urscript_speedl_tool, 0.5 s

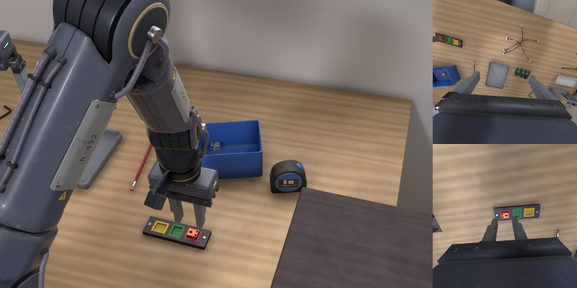R -102 770 614, 0 100 1, -94 0 33, 32. L -417 554 722, 0 100 0, -99 0 15, 110. Camera 1537, -5 69 72, 100 7 0

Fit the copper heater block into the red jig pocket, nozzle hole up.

speedl(in_tool([0.000, 0.000, -0.098, 0.00, 0.00, 0.00]), a=5) # right
rq_move(181) # right
speedl(in_tool([0.000, 0.000, 0.000, 0.00, 0.00, 0.00]), a=5) # left
rq_move(0) # left
